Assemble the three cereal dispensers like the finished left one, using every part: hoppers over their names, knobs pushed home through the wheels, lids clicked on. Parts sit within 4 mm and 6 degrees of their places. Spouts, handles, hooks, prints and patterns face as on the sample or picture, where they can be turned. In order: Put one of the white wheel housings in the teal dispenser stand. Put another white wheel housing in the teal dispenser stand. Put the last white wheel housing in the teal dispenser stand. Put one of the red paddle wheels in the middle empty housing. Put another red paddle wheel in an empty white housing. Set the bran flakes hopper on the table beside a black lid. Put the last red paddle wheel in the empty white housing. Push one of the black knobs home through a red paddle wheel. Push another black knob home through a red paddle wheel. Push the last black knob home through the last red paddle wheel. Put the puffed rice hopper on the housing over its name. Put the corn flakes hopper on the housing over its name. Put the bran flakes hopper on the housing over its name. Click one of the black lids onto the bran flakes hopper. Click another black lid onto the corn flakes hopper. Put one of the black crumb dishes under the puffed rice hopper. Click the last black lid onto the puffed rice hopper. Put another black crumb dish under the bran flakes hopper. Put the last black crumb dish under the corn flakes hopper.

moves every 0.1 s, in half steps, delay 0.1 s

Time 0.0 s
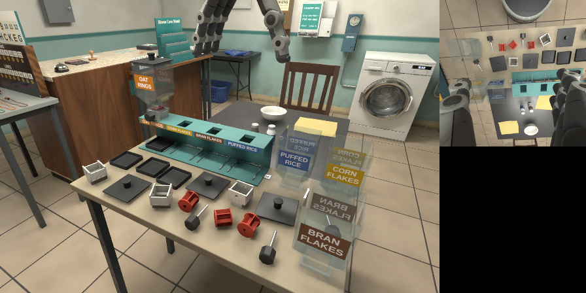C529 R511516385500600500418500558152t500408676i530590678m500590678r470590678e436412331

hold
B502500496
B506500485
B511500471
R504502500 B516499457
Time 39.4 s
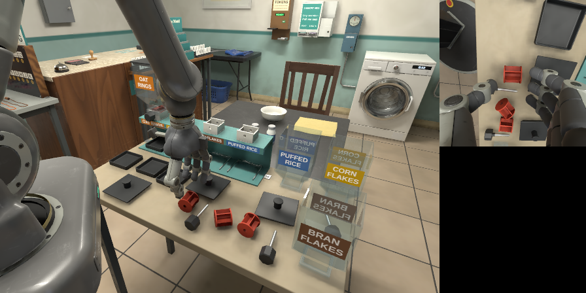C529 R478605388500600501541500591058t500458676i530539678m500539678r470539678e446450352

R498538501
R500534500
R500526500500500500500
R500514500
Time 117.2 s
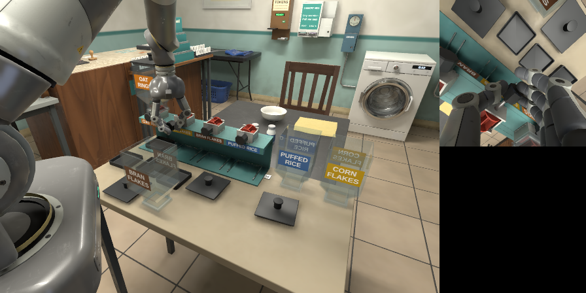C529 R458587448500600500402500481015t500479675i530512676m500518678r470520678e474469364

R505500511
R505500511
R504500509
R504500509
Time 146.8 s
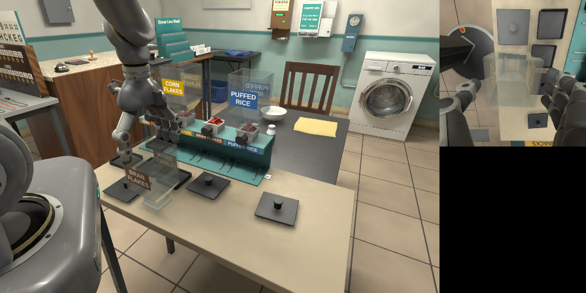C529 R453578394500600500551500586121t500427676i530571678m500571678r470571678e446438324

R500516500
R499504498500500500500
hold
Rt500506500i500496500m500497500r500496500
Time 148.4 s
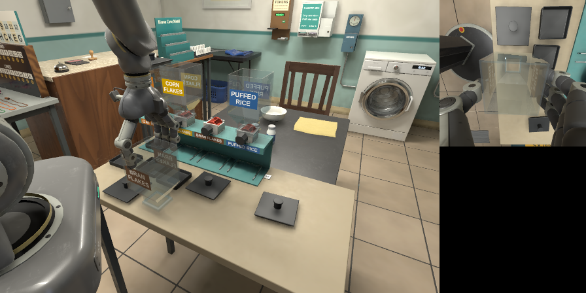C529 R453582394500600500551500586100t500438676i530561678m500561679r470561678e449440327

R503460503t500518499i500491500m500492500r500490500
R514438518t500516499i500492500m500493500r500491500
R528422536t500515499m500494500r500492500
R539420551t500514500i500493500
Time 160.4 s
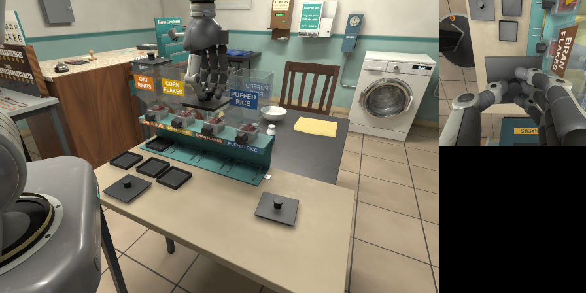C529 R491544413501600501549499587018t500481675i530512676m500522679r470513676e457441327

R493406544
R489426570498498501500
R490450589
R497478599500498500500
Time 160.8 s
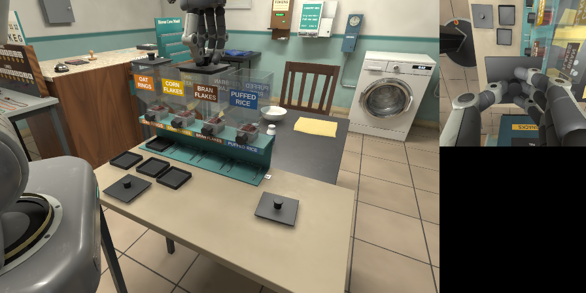C529 R489525425501600500549499587018t500481675i530511676m500522679r470513675e457442330

R509500601
R520518596e543560584
R527528582
R525526559
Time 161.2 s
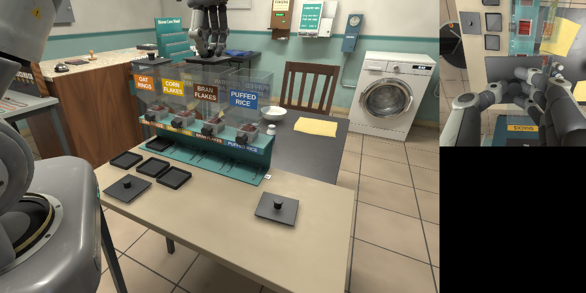C529 R492525446500600500548500588018t500481675i530511676m500522679r470513675e466453348

R516518537t500507498
R509508516
hold
R502500499
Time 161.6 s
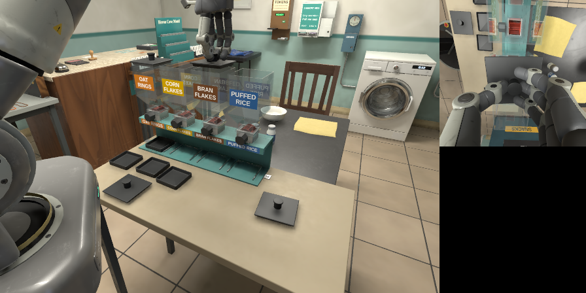C529 R495529453501600500548500588018t500481675i530511676m500522679r470513675e469460357

hold
R498500501502500499500
R497500499504504498500t500507498i500501500r500501501
R498502496506506498500
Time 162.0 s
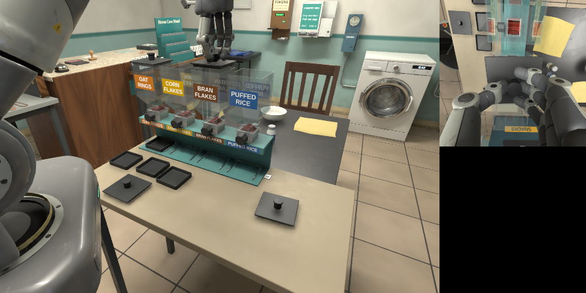C529 R495529453501600501549499587018t500481675i530511676m500522679r470513675e469460357

R498506496506506498500
R498510496504504498500t500506498
R499516498
R500520500
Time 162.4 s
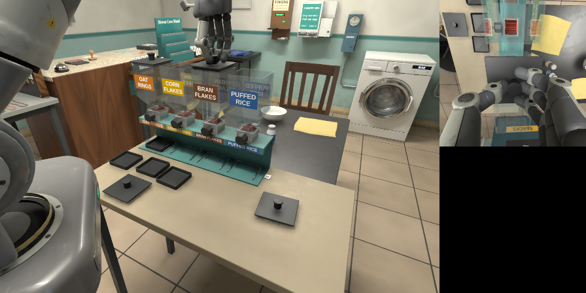C529 R495531452503600504552495585018t500481675i530512676m500522679r470514676e468458354

R500522500
R500522500
R500530500
R501532502t500507498i500499500m500484494
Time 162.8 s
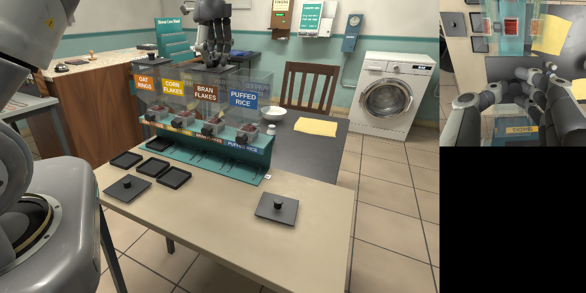C529 R495533452503600505552494585018t500481674i530512676m500522679r470514676e469458354

Rt500512495m500488496r500498499
R502524504t500513495i500498499m500487496
R502512504t500514495i500498499m500486496r500497499
R503502503500500500500t500514495i500497499m500484496
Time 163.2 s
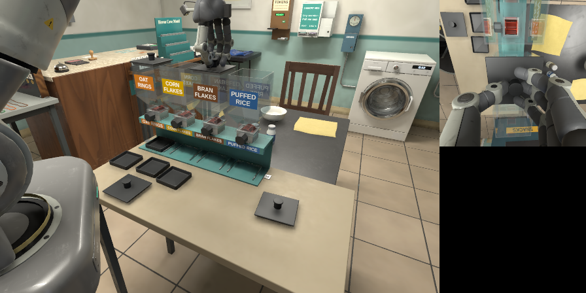C529 R495533452503600504552495585018t500482673i530511675m500524678r470513676e469458354

R503500501t500515494r500498499
Rm500483495
R500502500t500512495m500483495r500499500
Rt500511496i500500501m500484496r500500501
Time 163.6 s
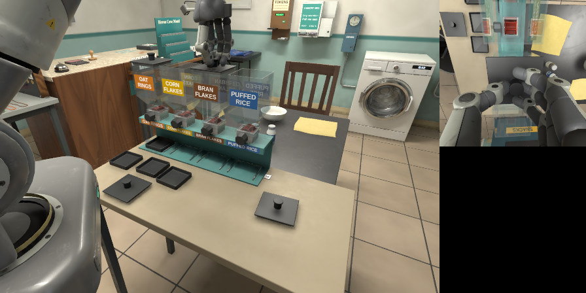C529 R495533452503600505552495585017t500484674i530508675m500525679r470511675e469458353

Rt500506498m500490498
Rt500501500i500500499m500498500r500500499
Rt500499500i500501499m500501500r500501499
Rt500497500i500503500m500503500r500503500
Rt500496500i500505501m500504500r500505501
Rt500492500i500510501m500506499r500509501
Rt500485501i500517502m500511499r500515502
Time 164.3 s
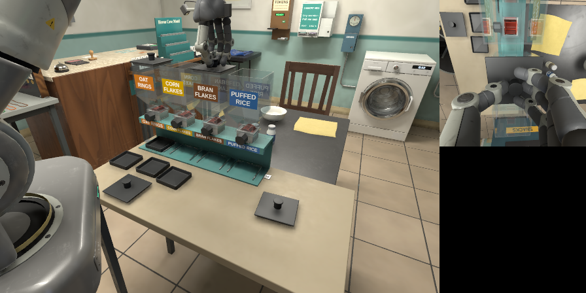C529 R495533452503600505552495585023t500481674i530512675m500527679r470514675e469458353

Rt500483502i500516502m500510499r500514502
Rt500483502i500512502m500503499r500510502
Rt500486502r500506501
R500496500t500489502i500503501
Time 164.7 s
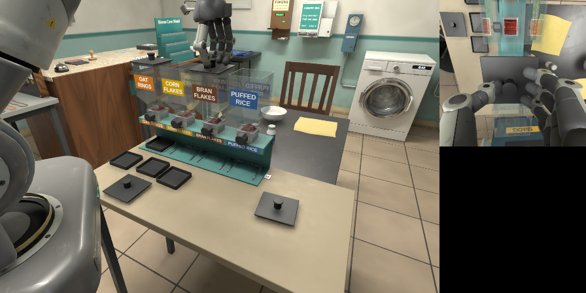C529 R495533452503600505552495585045t500466675i530528677m500534678r470528677e469458354

R500478500t500498501m500497500
R497454493t500507499i500498500m500498500r500498500
R487432475t500518496i500493499m500494499r500493499
R469436459t500505500i500501500m500498500r500501500
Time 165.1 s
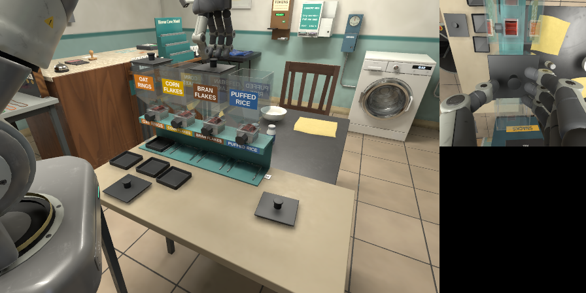C529 R494526451503600504552495585045t500464676i530529678m500532678r470529678e468457353

R444472446498498501500t500505499i500499500m500496500r500499500
R425512441t500496502i500504501m500501501r500504501
R420538445
R420552450498500501500
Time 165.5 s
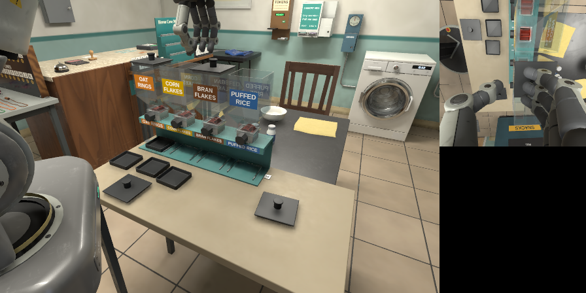C529 R481523440503600504551495586037t500469675i530529678m500530678r470529678e460448342

R419558454497498503500i500501500
R419558454
R421558453
R421558453498500501500
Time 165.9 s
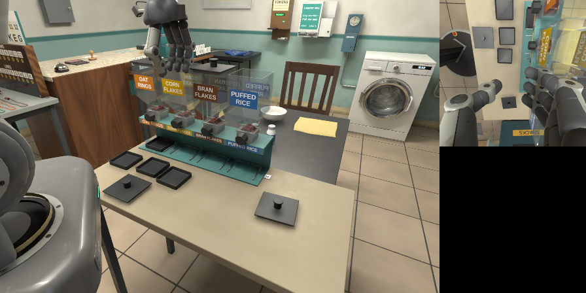C529 R463535429502600503550496586040t500467676i530530678m500531678r470530678e452442333

R420558456
R420558456498498501500
R421558453
R425560456499498503500
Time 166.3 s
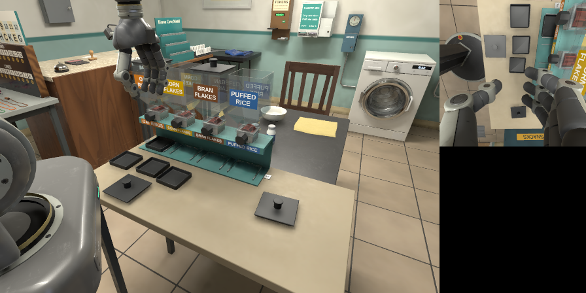C529 R445549419502600502550497587040t500467676i530530678m500531678r470530678e446439328

R431568462
R440576467
R451582473498500501500
R465586480
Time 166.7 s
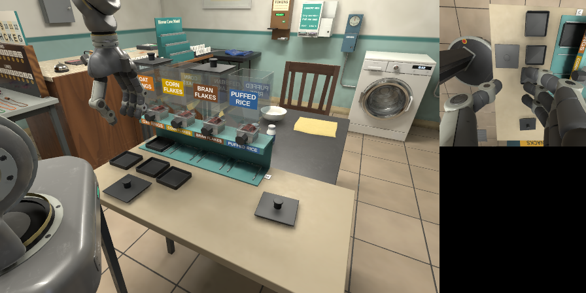C529 R430565411501600501549498587040t500467676i530530678m500531678r470530678e443439329

R480588489
R491590493501498502500
R497590497e523532564
R500588500e520536566
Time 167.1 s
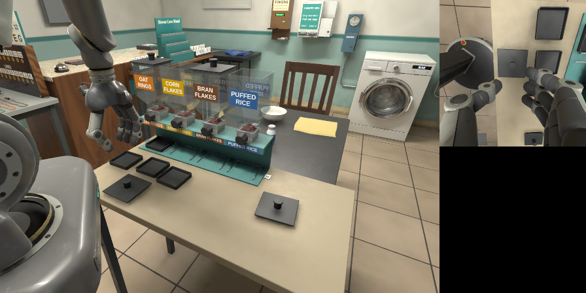C529 R426585409501600500549499587040t500467676i530530678m500531678r470530678e446444341

R500588500500500500500
R500582500
R500564500
R502542499
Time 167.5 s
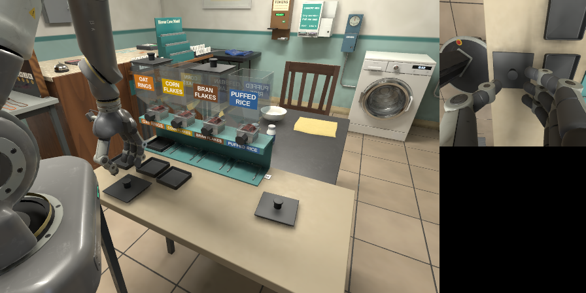C529 R426604409500600500549500587040t500467676i530530678m500531678r470530678e449453356

R501518497
hold
R500498500
hold
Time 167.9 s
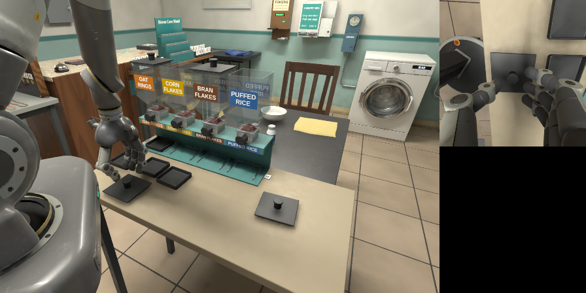C529 R426608409500600500549500587040t500467676i530530678m500531678r470530678e449455360

R500504500
R500516500
R500528500
R500536500500498500500
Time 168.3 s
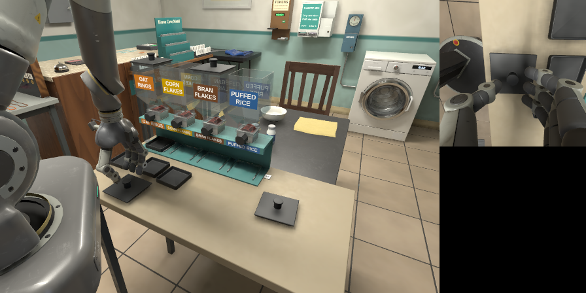C529 R426610409500600500549500587040t500467676i530530678m500531678r470530678e448456361

R499536498
R501532497
R502524499
R500512500
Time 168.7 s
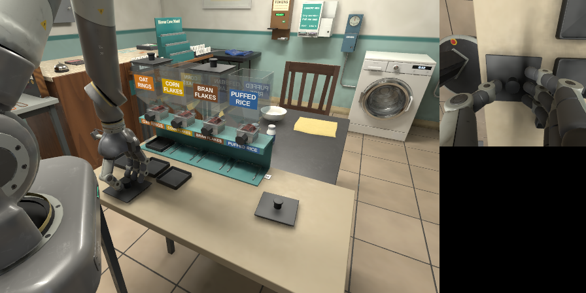C529 R426618409500600500548500588040t500467676i530530678m500531678r470530678e447461367

hold
Rt500507500i500493500m500493500r500493500
Rt500512500i500488500m500488500r500488500
Rt500513500i500488500m500488500r500488500
Rt500510497i500495499m500496499r500495499
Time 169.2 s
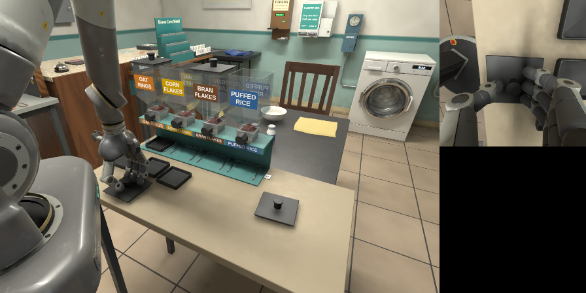C529 R426618409500600500548500588030t500471676i530525678m500525678r470525678e447462368

Rt500517492i500493496m500492496r500493496
Rt500523488i500491495m500488494r500491495
Rt500519490m500487495
Rt500518491i500494498m500483494r500494498
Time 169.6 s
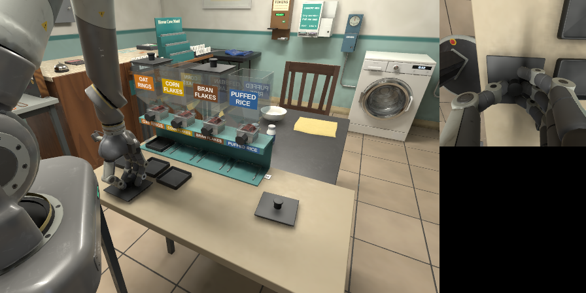C529 R426618409500600500548500588018t500482673i530515675m500524677r470515675e447462368

Rm500481494
Rt500519492i500495499m500477493r500495499
hold
R500494500
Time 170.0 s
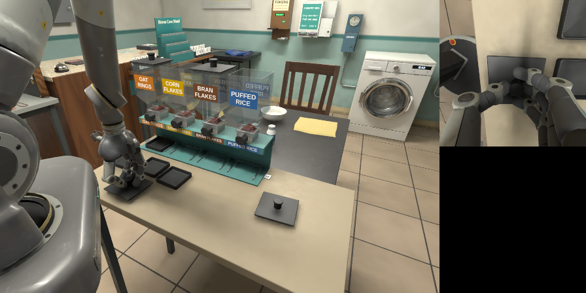C529 R426618409501600501548499588017t500485672i530509673m500525677r470509673e447461368

R500476500t500517493m500476493
R501450502t500514494i500500501r500500501
R507422506t500512496i500501502m500478494r500501502
R512404512t500510497i500502502m500481495r500502502
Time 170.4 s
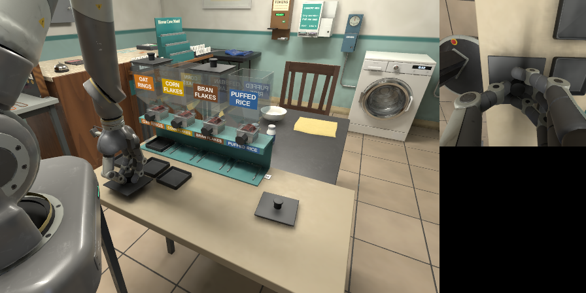C529 R426613409500600500548499588017t500486673i530506673m500526679r470506673e448458363

R516398522t500508497i500503501m500483495r500503501
R520396526t500505498i500504501m500484495r500504501
R523398529t500501500i500505502m500486496r500505502
R527398532t500499500i500505502m500487496r500505502
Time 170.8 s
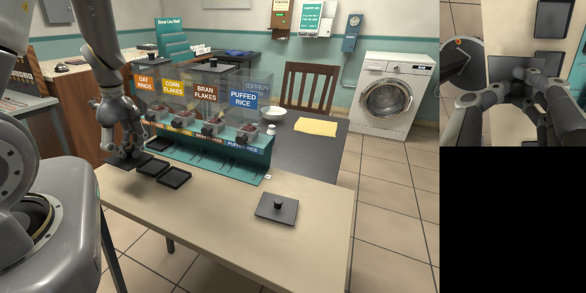C529 R430591413501600501548499588017t500485674i530509675m500526679r470509675e450449349

R528398534
R528400534
R528400534t500504499m500488496
R528400534t500507498i500499500m500487496r500499500
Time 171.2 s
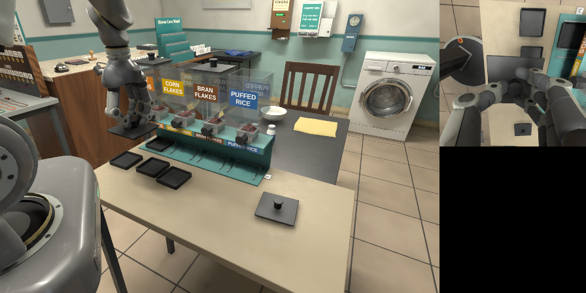C529 R436568420500600501548499588019t500481675i530513676m500523679r470513676e449443339

R527400532t500508498
R528400534t500509497m500487496
R528400534i500499500r500499500
R532406539t500507498m500488497
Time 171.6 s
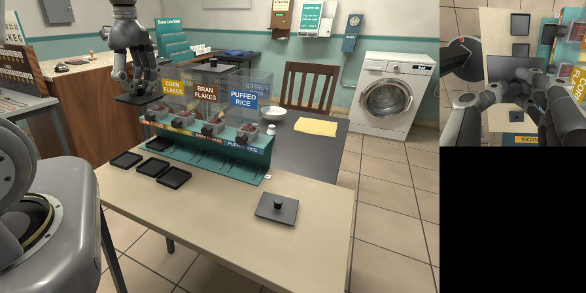C529 R442545427500600501548499588018t500481675i530513676m500523679r470513676e448442334

R536416548t500506498
R539434561t500505498i500501500m500489496r500501500e530524544
R544458572t500504499
R547482580t500503499i500502500m500490496r500502500
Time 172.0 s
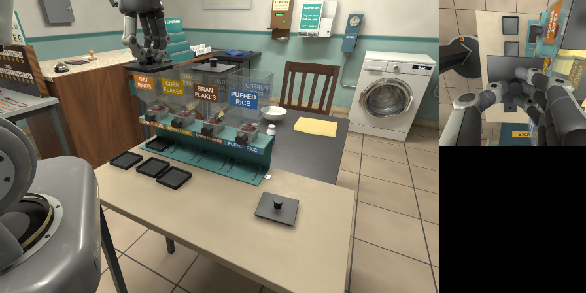C529 R450526438500600500548499588018t500481675i530512676m500523679r470512676e452444339

R544502581m500490497
R543514580t500504499m500489497
R543520580t500506498i500499500m500488496
R538520573t500507498r500499500
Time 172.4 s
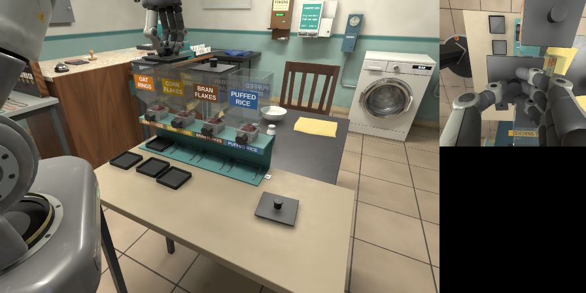C529 R460525455500600500548500588019t500480676i530514676m500523679r470514676e458455356

R531518556
R520512537
R509504516t500506498m500489496
Rt500505498i500501500
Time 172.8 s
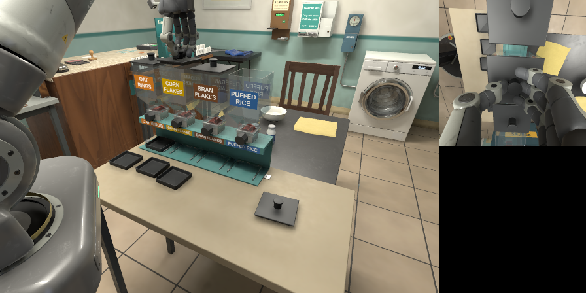C529 R467529468500600500548500588018t500480676i530513676m500522679r470513676e459467370

Rm500490497r500501501
R499498498502500499500t500504499
R500498500m500489496
hold
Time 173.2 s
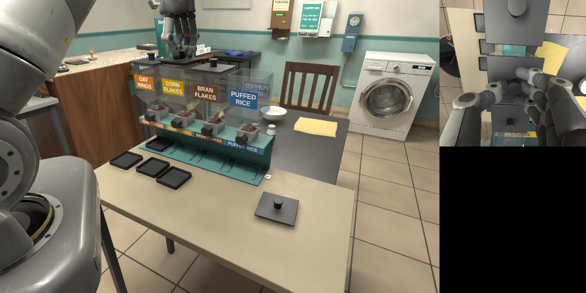C529 R467529468501600500548499588019t500480676i530514676m500522679r470514677e459467370

R499502498
R498510496502500499500
R498514496
R498516496m500491497
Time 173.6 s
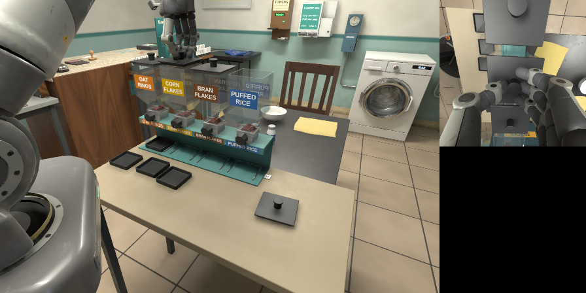C529 R467530468501600501548499588019t500480676i530514676m500522679r470514677e459466369

R500520500
R502522499
R502526499m500490497
R503532501500500500500m500490497
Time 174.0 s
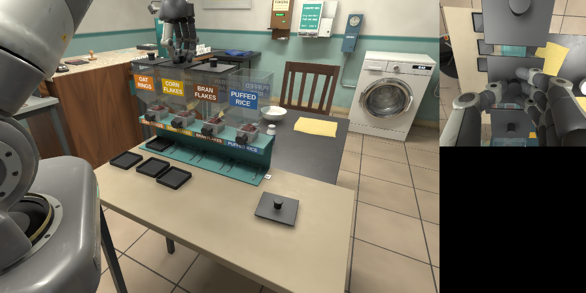C529 R466533468501600502548498588019t500480676i530514676m500523679r470514677e460466368

R501534502t500508497m500491498r500499499
R502532504t500509497i500499500m500490498r500498499
R502526504t500510497i500498500m500489498r500497499
R503512503t500512496i500497499m500487497r500497499
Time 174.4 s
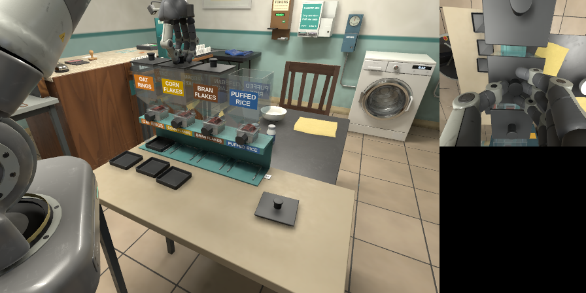C529 R466533467501600502548497588019t500481675i530514676m500524678r470513677e460466368

R503504503
R502502504t500511496m500488497
Rt500509497r500501500
Rt500507497i500501500m500488497
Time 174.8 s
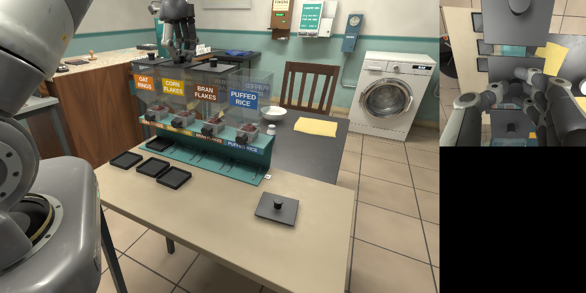C529 R467533468501600502548498588018t500483675i530511676m500524679r470511676e460466368

Ri500501501
R500500500t500507498m500489498
Ri500501501
Rm500489497
hold
R500500500
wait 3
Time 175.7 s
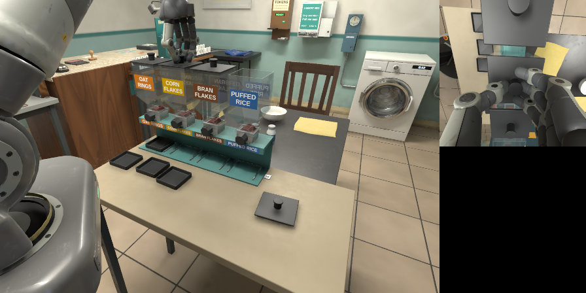C529 R467533468501600502548498588020t500481675i530513677m500525679r470512676e460466368

Rt500506498m500491498
Rt500502499m500497499
Rt500499500i500501500m500501500r500501500
Rt500498500i500502500m500502500r500502500
Rt500497500i500504500m500503500r500504500
Rt500496500i500505500m500504500r500505500
Rt500487500i500514501m500509499r500514501
Rt500485500i500514501m500510499r500514502
Ri500512501m500507499r500512502
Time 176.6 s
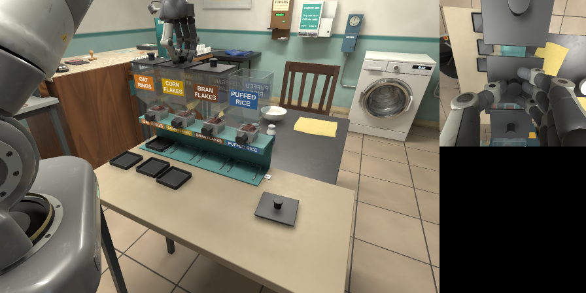C529 R467533468501600502548498588029t500476676i530519677m500529679r470518676e460466368

Rt500495500m500500499
R500498500m500496499
R499486498t500501500m500496500r500502500
R500470496t500497500i500505500m500502500r500506500
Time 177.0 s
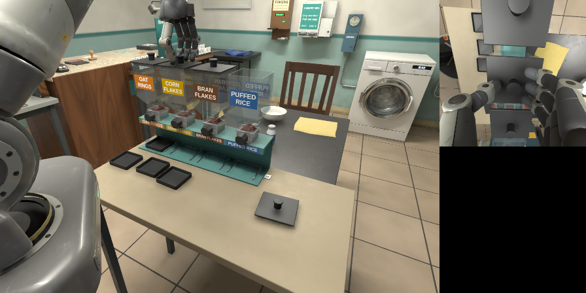C529 R467533468501600502548498588045t500465676i530530678m500534678r470530678e460466368

R491456478t500488500i500513500m500512500r500514500
R477452456t500480500i500521500m500520500r500521500
R464458433t500474500i500526500m500525500r500525500
R455468417t500478500i500521500m500521500r500521500
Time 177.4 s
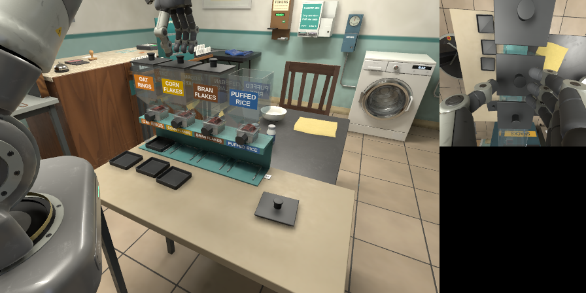C529 R464524463501600502548498588061t500457676i530541678m500542678r470542678e458461363

R451478412498500501500m500513500
R449490413
R447516423498498501500
R444544437
